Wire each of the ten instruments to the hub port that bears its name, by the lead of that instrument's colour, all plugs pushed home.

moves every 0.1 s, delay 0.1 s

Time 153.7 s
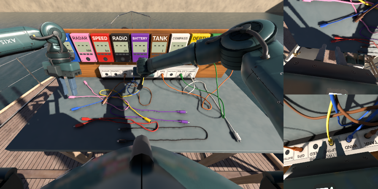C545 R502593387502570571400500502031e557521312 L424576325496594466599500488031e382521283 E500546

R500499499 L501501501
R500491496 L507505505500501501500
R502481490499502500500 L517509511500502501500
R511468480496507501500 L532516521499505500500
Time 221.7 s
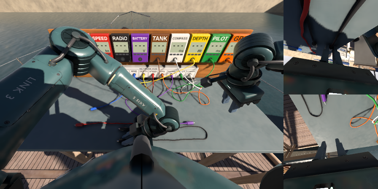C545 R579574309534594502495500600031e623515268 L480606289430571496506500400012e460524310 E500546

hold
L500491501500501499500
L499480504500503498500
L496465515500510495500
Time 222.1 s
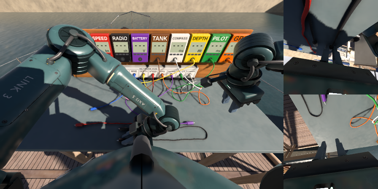C545 R579574309534594502495500600031e623515268 L480602290431572497504500400012e458521310 E500546

L492456527500518493500
L489457539499526493500
L486464546499532494500
L484473552498535495500e454475490
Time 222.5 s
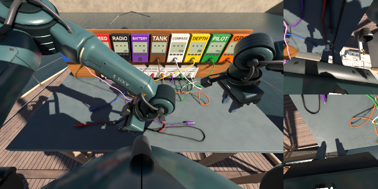C545 R579574309534594502495500600031e623515268 L476586304441579518470500404012e443507308 E500546

L483479553498536496500
L481485554499537499500
L480489555500538500500
L479495555502537502500
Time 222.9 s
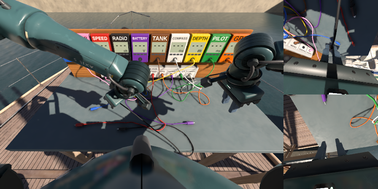C545 R579574309534594502495500600031e623515268 L468579327461581543427500432012e422502303 E500546

L478498556503536503500
L479502558505535503500e455509483
L481505561506533502500e461512484
L485509563507528502500
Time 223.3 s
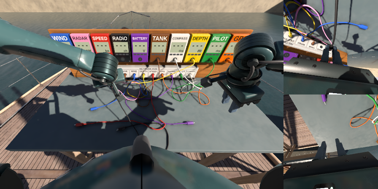C545 R579574309534594502495499600031e623515268 L460580351485577562403500475012e403506296 E500546

L489513563507522502500
L494518557505516501500
L498522547503510500500
L500527531502505500500e504528512
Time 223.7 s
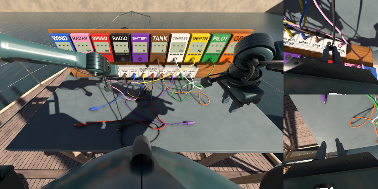C545 R579574309534594502495500600031e623515268 L457586374500572569400500500012e400514298 E500546

L501528517e503527510
L501523507
L502514503
L501507501
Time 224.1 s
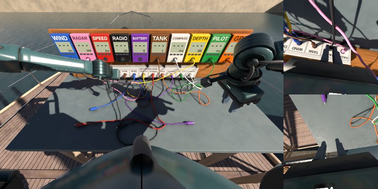C545 R579574309534594502495500600031e623515268 L457595379501571570400500501012e402522301 E500546

hold
hold
hold
hold
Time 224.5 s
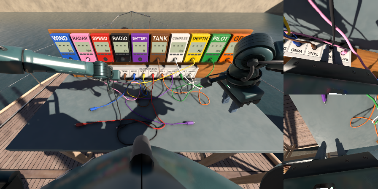C545 R579574309534594502495500600031e623515268 L457596379501572570400500501012e402522301 E500546

L500501503
L500502507
L500502509
L500501508
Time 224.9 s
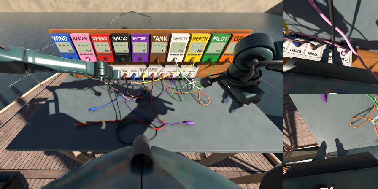C545 R579574309534594502495500600031e623515268 L457596381501572570400500501012e403523302 E500546

L500500508
L500500508
L500500508
L500500508
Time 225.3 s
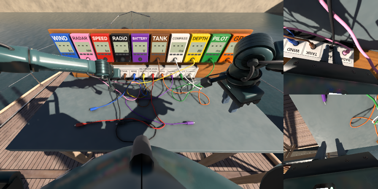C545 R579574309534594502495499600031e623515268 L457596384501572570400500501012e404523303 E500546

L500500507
hold
hold
hold
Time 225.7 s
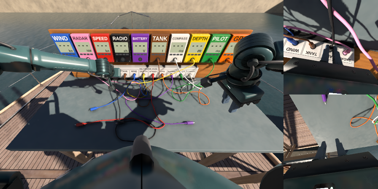C545 R579574309534594502495499600031e623515269 L457596385500572569400500501012e405523303 E500546

L499499510
L499498514
L499498513
hold
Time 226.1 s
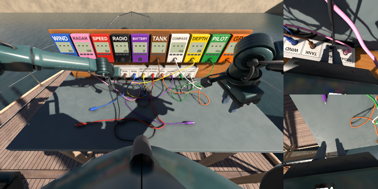C545 R579574309534594502495499600031e623515269 L457596386501573568400500501012e406523304 E500546

hold
L499499505
L499499502503500500519
L499499501
L500500501501500500500
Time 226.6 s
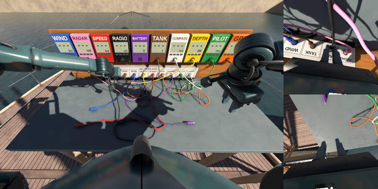C545 R579574309534594502495500600031e623515268 L457596386501572570400500501019e405523303 E500546

hold
L500498499
L500492496
L500483491499498500500
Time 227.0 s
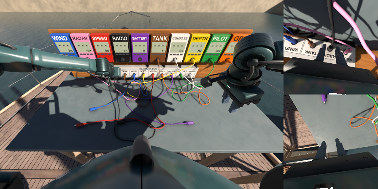C545 R579574309534594502495500600031e623515268 L457596386501572570400500501031e404523303 E500546

L498473480496491499500
L495468471491483499500
L491475469485475497500
L489485472481470495500e512483501
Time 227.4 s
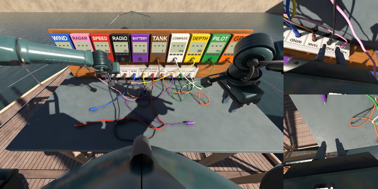C545 R579574309534594502495500600031e623515268 L455585377491577563401500485031e404515300 E500546

L487493474480467493500e512489503
L487495474482465491500
L487498471485464490500
L486499469489463490500
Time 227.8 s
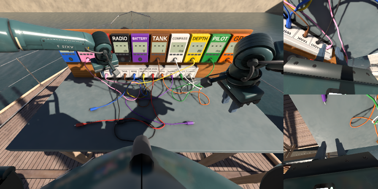C545 R579574309534594502495500600031e623515268 L450581366477592532419501441031e406512301 E500546

L486501466492462492500
L486502464495462494500
L486505462498462496500e485496489
L485507461499462498500
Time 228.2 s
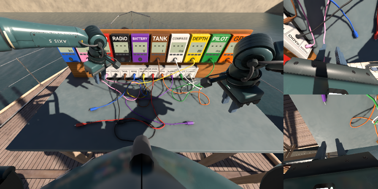C545 R579574309534594502495500600031e623515268 L444582352476597510461500408031e401512297 E500546

L485510460500462501500
L486513461500463504500
L488514467499468506500
L491514474498474507500
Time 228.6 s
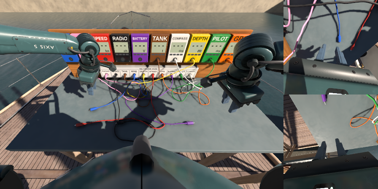C545 R579574309534594502495500600031e623515268 L438587334471595495518500402031e396512294 E500546

L494513483498483507500
L497510491498490506500e507500505
L499506497e506499504
hold
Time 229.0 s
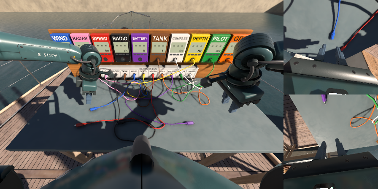C545 R579574309534594502495500600031e623515268 L436591329465593487535500406031e398512296 E500546

L500500500500500500500
hold
hold
L502510501498499507500
L503520501495499514500
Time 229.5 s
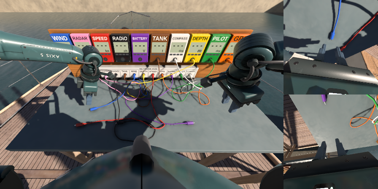C545 R579574309534594502495500600031e623515268 L436591329464592487535500406031e400513297 E500546

L504527501493499518500
L503527501493499518500
L502523500494500516500
L501518500495500512500
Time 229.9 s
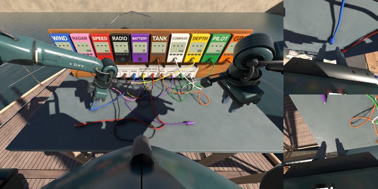C545 R579574309534594502495500600031e623515268 L438602329443579477537500407031e416520307 E500546

L500512500497500508500
L499508500498500506469
L500504500
hold
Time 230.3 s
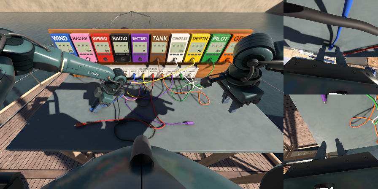C545 R579574309534594502495500600031e623515268 L438607329434571474537500407023e422524310 E500546

hold
hold
hold
hold
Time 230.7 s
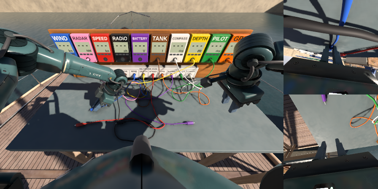C545 R579574309534594502495500600031e623515268 L438607329434571474537500407012e422524310 E500546

hold
L499491501500501498500
L498479503501503497500
L494460508502509494500
L489447513503515491500e473460479
